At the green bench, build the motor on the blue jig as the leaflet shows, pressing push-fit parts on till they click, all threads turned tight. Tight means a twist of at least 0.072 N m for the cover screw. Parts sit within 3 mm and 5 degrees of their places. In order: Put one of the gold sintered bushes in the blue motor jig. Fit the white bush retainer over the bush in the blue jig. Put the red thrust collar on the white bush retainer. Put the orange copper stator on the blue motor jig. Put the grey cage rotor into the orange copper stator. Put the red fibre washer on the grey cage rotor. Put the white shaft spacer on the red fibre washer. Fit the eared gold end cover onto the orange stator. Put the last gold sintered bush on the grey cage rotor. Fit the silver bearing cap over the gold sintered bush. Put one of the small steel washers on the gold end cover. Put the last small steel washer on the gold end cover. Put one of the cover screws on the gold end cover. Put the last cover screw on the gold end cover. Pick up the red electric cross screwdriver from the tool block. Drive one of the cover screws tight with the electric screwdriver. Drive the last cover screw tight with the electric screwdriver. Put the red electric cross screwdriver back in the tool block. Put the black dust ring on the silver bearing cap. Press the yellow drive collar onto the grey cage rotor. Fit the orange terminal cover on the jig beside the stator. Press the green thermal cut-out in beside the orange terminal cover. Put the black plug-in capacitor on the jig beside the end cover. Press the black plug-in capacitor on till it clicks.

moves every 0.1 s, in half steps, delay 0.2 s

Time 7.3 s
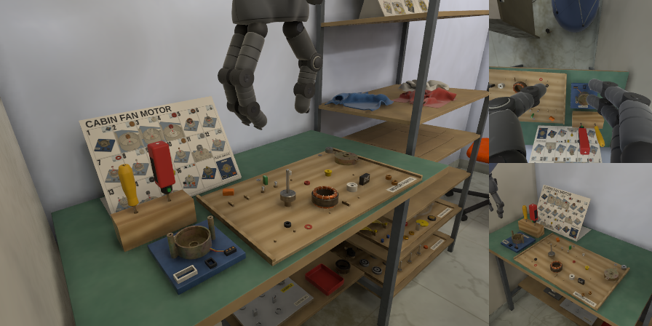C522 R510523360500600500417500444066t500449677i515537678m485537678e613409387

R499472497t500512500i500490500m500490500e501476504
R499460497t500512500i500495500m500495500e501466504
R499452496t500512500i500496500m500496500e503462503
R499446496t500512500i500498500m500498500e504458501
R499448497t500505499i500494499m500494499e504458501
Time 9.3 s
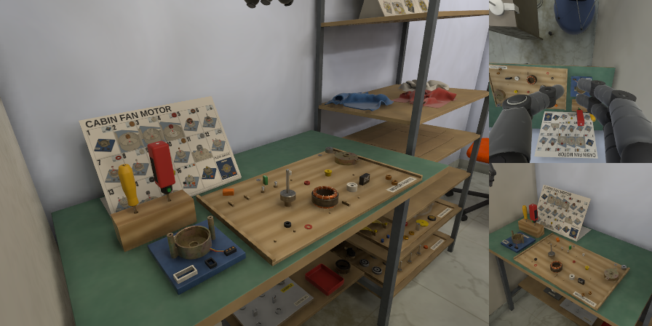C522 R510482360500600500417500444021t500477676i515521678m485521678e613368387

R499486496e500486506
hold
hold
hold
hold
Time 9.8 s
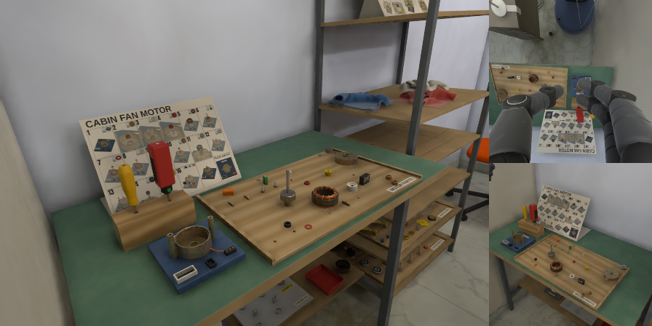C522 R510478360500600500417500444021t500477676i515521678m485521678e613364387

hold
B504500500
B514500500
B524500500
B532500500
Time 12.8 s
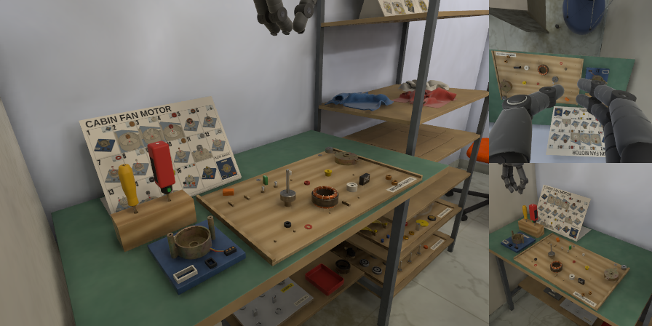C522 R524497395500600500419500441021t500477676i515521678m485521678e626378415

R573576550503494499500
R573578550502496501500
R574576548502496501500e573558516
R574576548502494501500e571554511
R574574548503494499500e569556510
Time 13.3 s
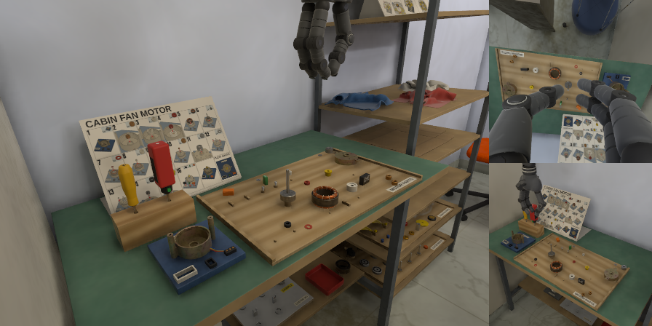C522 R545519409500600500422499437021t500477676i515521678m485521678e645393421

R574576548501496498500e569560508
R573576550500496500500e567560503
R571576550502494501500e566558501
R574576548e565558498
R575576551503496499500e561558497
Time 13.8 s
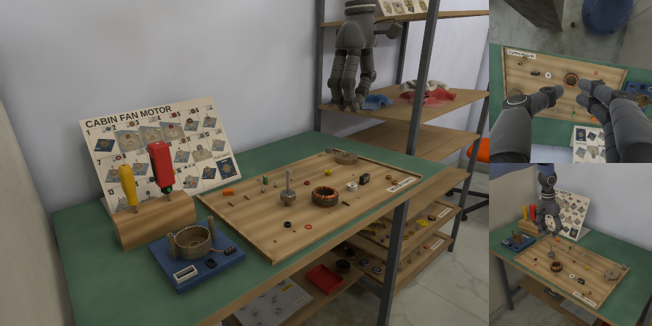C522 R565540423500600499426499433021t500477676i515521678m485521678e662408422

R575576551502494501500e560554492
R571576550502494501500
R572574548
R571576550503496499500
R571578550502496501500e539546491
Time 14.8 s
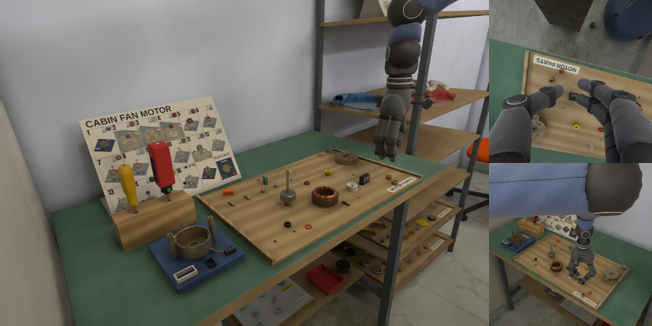C522 R602584449500600499431499428021t500477676i515521678m485521678e684434419

R508534503e511552498
R503518499e504530499
Re500512500
hold
hold
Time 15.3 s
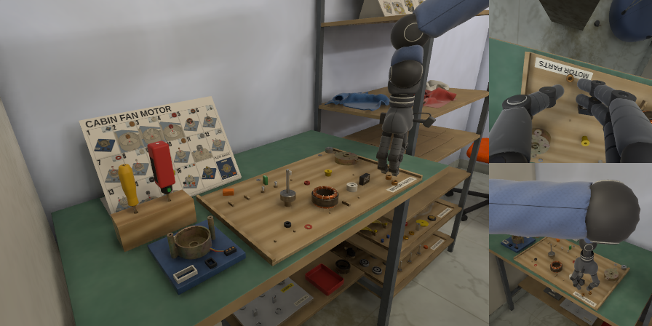C522 R604593451500600500431500428021t500477676i515521678m485521678e687444418

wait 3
R499496497
hold
hold
R503506497e497516501
R508516495499498497500e504526499
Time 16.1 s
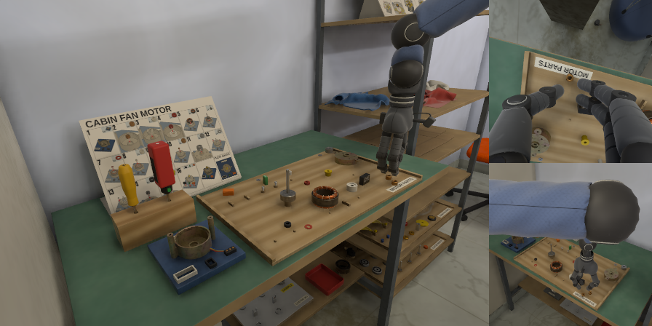C522 R604592451500600500431500428021t500477676i515521678m485521678e688444418

R511526493e507538498
R508530496
R505530498
R501524496
R499516496
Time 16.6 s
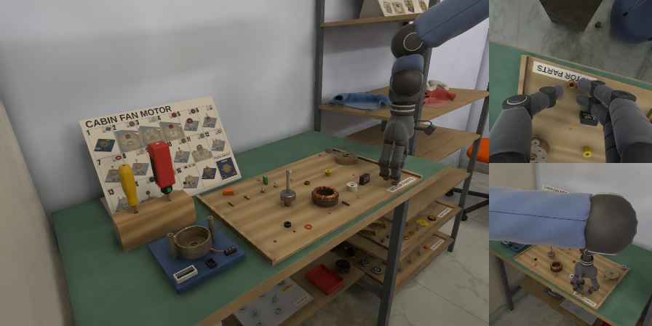C522 R606599451501600499432500427021t500477676i515521678m485521678e688449418

R499510497e514538490
hold
R503506497
hold
Rt500499501
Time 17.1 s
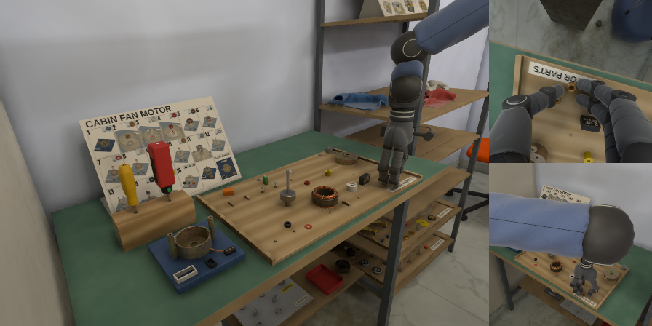C522 R606602450500600500432500427021t500477676i515521678m485521678e689455417

R501504496
R504502495
R504500495t500503501i500496501m500497501
R505500493t500504500i500495500m500496500
R502498494t500505500i500495500m500495500
Rt500505500i500494500m500494500
Rt500505500i500495500m500495500
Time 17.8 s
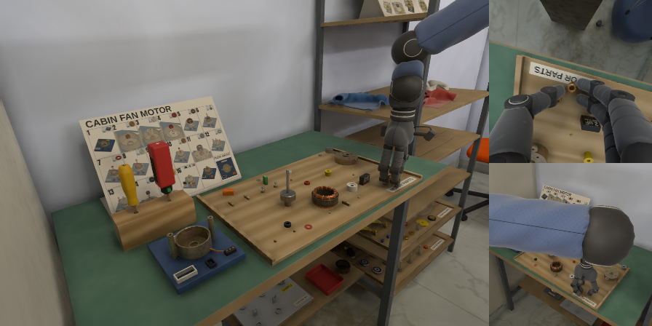C522 R606602450500600500432500427016t500480677i515518678m485519678e690455417

R499498496t500505500i500494500m500495500
Rt500501500i500499500m500495500
Rt500499500m500495500
R499498497m500495500
Rt500502499i500497499m500500499
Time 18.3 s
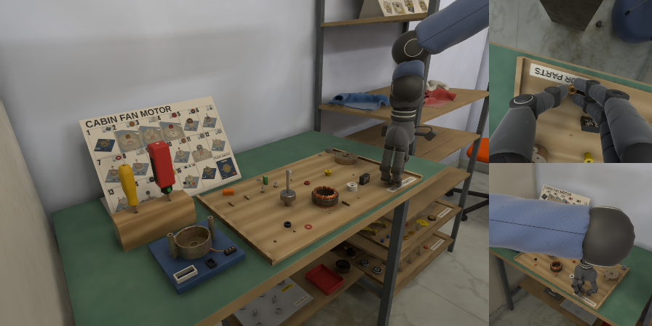C522 R607602450501600500432500427006t500485677i515513679m485512678e690455417

hold
Rm500500499
hold
hold
R497482497
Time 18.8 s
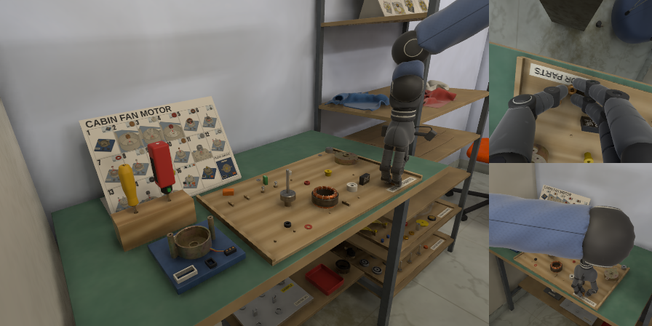C522 R607602450501600500432500427005t500484676i515513678m485511678e690455417

R493468495502498501500
R481456489502494501500
R465452479500492500500
R442456472498488499500
R422464463498482499500
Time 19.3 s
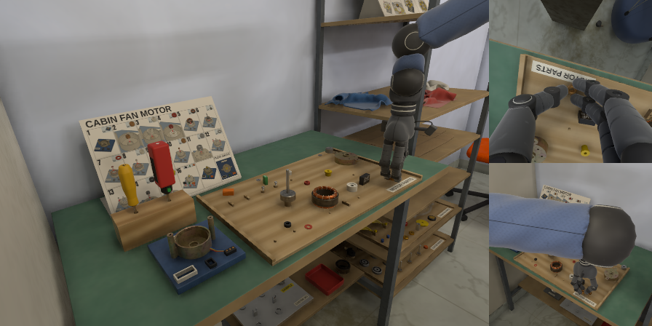C522 R604595449500600501434500425004t500485676i515512678m485511678e690453417

R405472457500478500500t500501500e429488536
R419482460500482500500t500503501i500496501m500496501
R457490478500490500500t500503501
Rt500504500i500496500m500497500
Rt500502499m500498499
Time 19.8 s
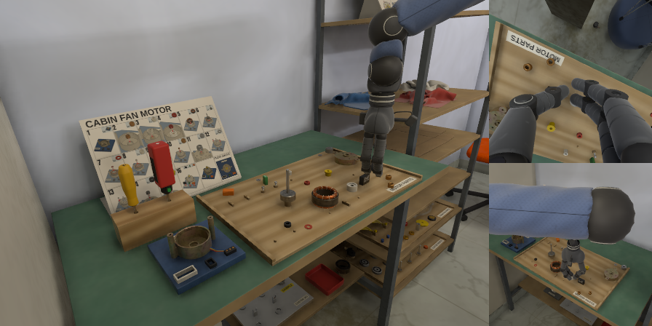C522 R584588440500600500446500416000t500488676i515510679m485509678e677450424

R501496496500500500500t500502499i500498499m500498499
R497496497
hold
hold
hold
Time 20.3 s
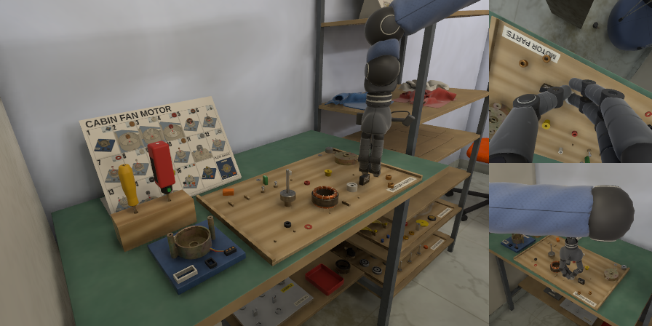C522 R584588440500600500446500416000t500490676i515506678m485506678e677450424

R503486497500494500500
R509476499500486500500
R516478504500472500500t500497500i500503500m500504500
R523488506500460500500t500491501i500510501m500511501
R529496508500448500500t500488500i500514500m500515500
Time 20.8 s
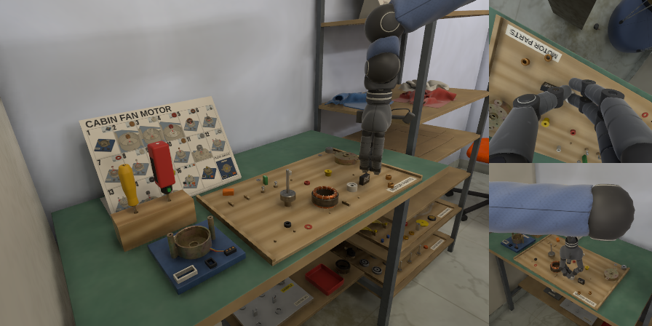C522 R585585440500600500453500412000t500490676i515506678m485506678e679449423

R533502510502440501500t500490500i500512500e528494487
R533504510502434501500t500494500m500507500e526492488
R531504509500430500500e523498489
R531506509500434500500e528518487
R529508508500438500500e528524487
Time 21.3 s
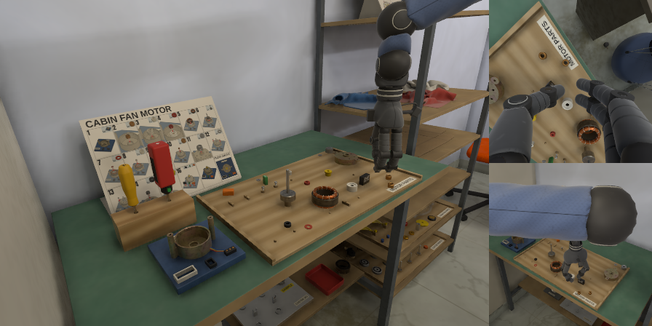C522 R592586443500600501498501400020t500478676i515520678m485520678e684447420

R528510506500446500500e521514490
R524510504500454500500e515504495
R516514504502468501500
R508514501502478501500
R503508499
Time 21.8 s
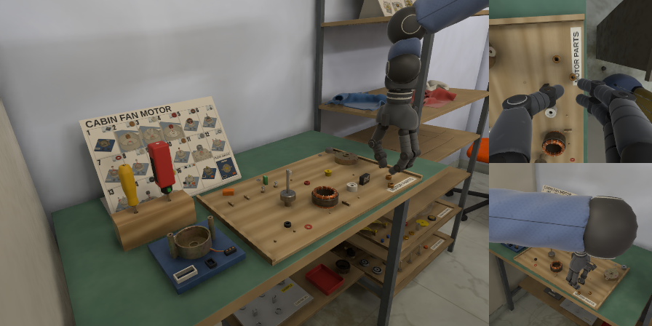C522 R600589446500600500553500415022t500477676i515521678m485521678e691450417

hold
R499498496
hold
hold
hold
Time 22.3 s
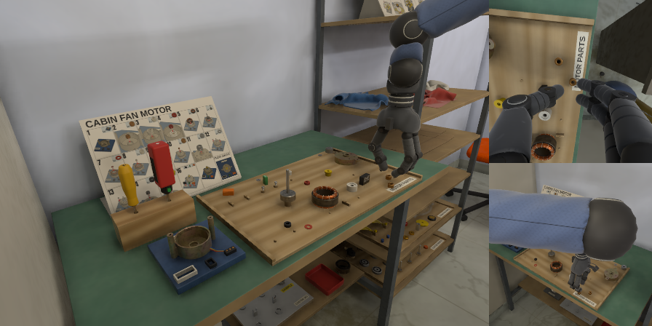C522 R601591446500600500558500419022t500477676i515521678m485521678e691451417

hold
R501496496
hold
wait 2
R501508498500498500500
R501518496
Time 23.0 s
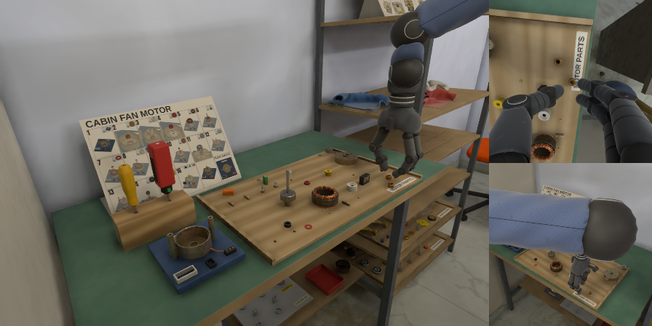C522 R601591446500600500558500419022t500477676i515521678m485521678e691451417

R501526496
R499530497
R499528497
R501524496
R501516498
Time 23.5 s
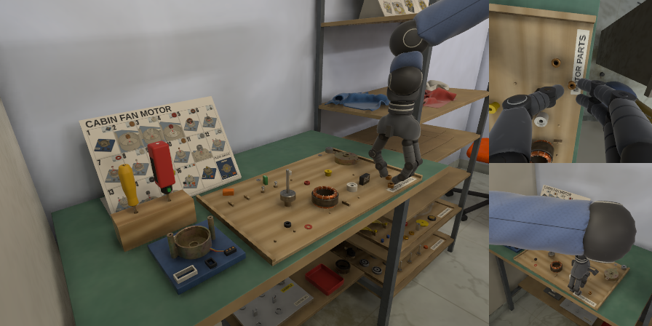C522 R602598446500600500559500419022t500477676i515521678m485521678e689454418

R499510497
R499504497
hold
hold
Rt500504500i500495500m500495500
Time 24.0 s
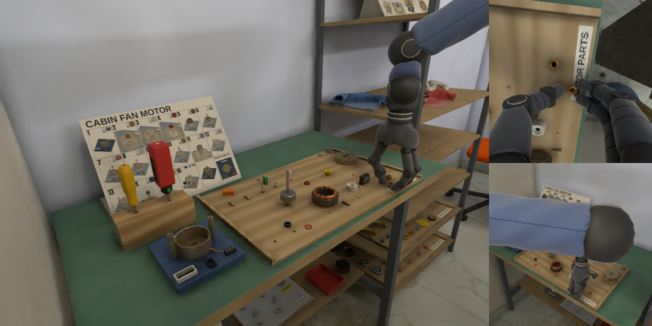C522 R602602446500600500559500419022t500477676i515521678m485521678e688455418

hold
Rt500505500i500495500
Rt500505500i500495500m500495500
Ri500495500m500495500
R499500496t500505500i500495500m500495500
Rt500505500i500495500m500495500
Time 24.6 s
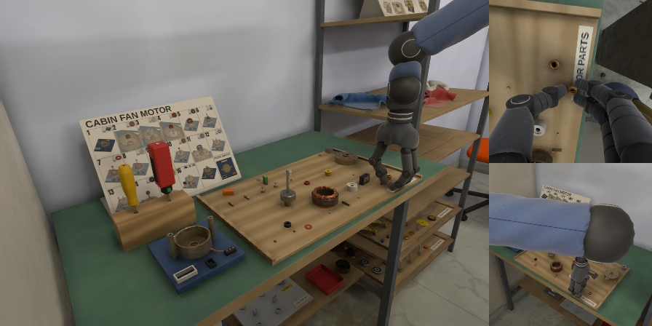C522 R602602446500600500559500419011t500482676i515516678m485516678e688455418

R501498496t500499500i500498500m500500499
Rt500501499i500499499m500499499
hold
hold
hold
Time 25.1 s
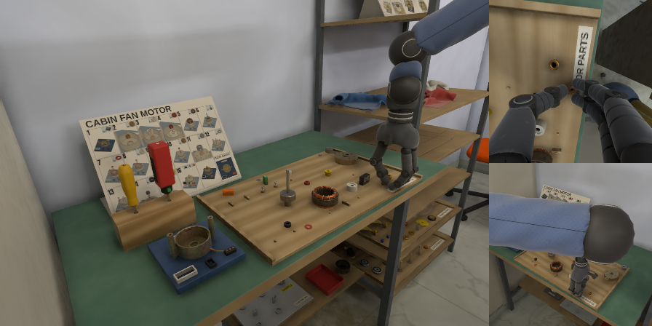C522 R602602446500600500559501419006t500484677i515512678m485513678e688455418

R499484496
R496468494
R481454489
R462450482
R436452472
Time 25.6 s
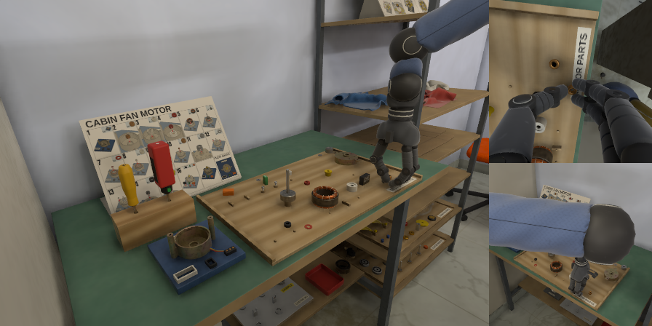C522 R601598445499600500559501419006t500484676i515512678m485513678e689453418

R416462461499500497500e437486532
R402472453e420492537
R394478453e414498537
R393482448e409502535
R393484448e403500533
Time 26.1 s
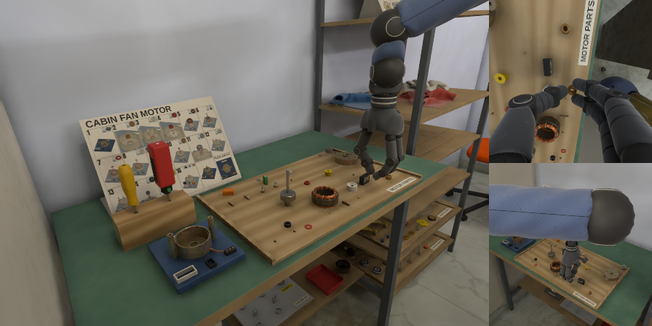C522 R581588437500600500559500419006t500484676i515512678m485513678e672451425

R393484448e404498529
R391484449e399500525
R393484450
R393486450
R393486448
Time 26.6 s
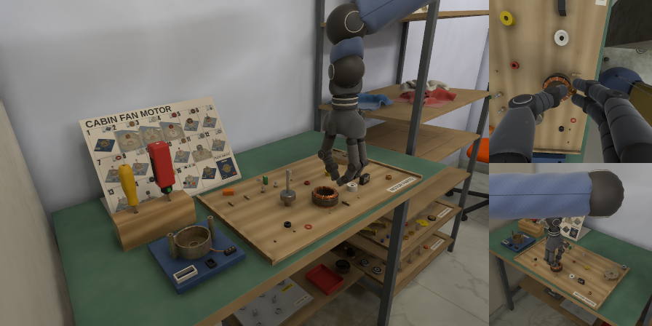C522 R552585424500600500559500419006t500484676i515512678m485513678e645450433

R393484448e393502508
R393484448e388498504
R391484449e387500499
R393484450
R393484450
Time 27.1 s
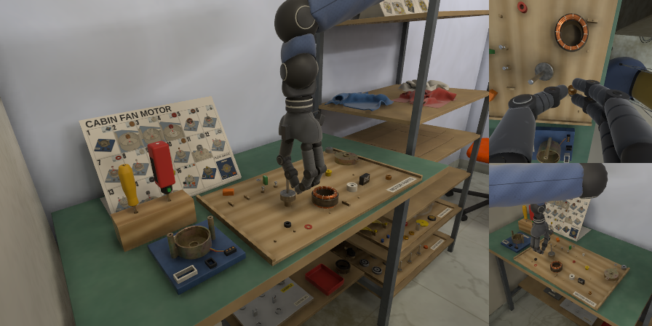C522 R523581411501600500559500419006t500484676i515512678m485513678e614450435

R393486450
R393486448e392502480
R391484447
R391484449
R396488451
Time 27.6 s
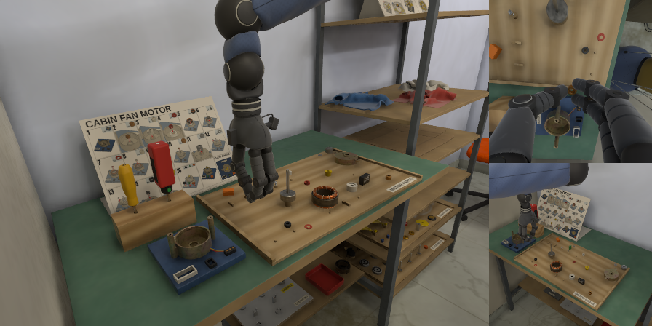C522 R494578398501600500559499419006t500484676i515512678m485513678e584451430

R406492455
R421502460e418508468
R437514468
R460524481
R484528490
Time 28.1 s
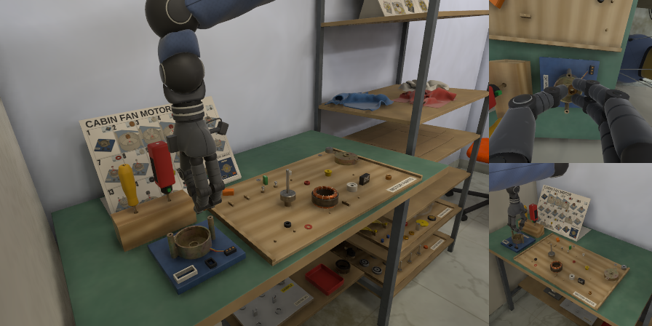C522 R469577387501600500559499419006t500484676i515512678m485513678e561453422

R497518497
hold
hold
hold
R499498496
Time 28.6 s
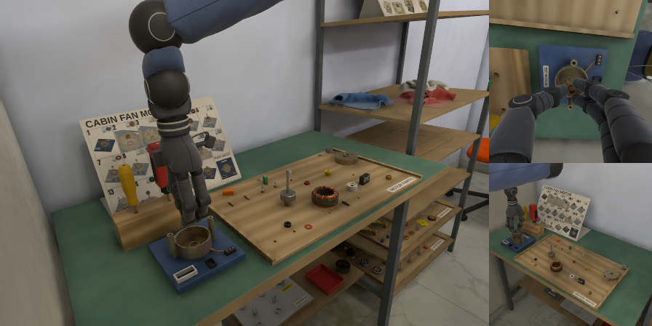C522 R465582386500600500559500419006t500484676i515512678m485513678e559456420

hold
hold
R499500497
hold
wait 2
R499506497
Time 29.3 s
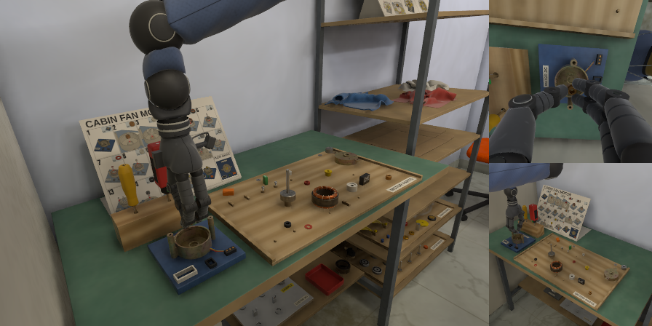C522 R465583386500600500559500419006t500484676i515512678m485513678e559456420

R499516497
R499524497499500497500
R498528499497500497500
R498530499
R499530497498500499500
R499526496
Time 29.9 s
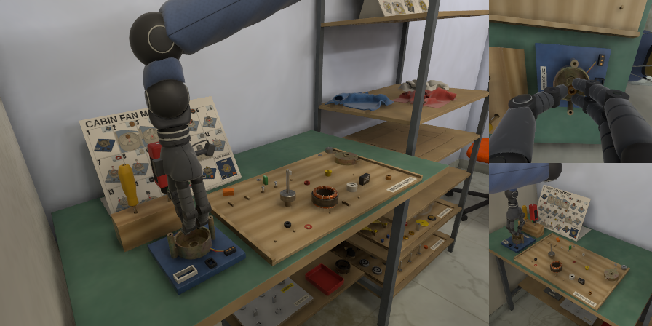C522 R465589386502600498559498419006t500484676i515512678m485513678e557461419

R501522498
R501514498
R499508497
R499504497
hold
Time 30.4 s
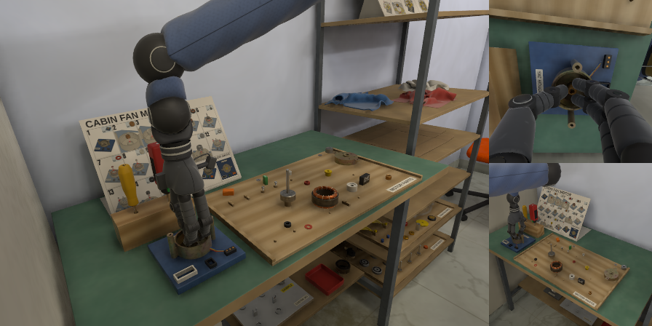C522 R465595386502600497559497419006t500484676i515512678m485513678e557465419

hold
hold
R499498496
R499500496
hold
R499500497
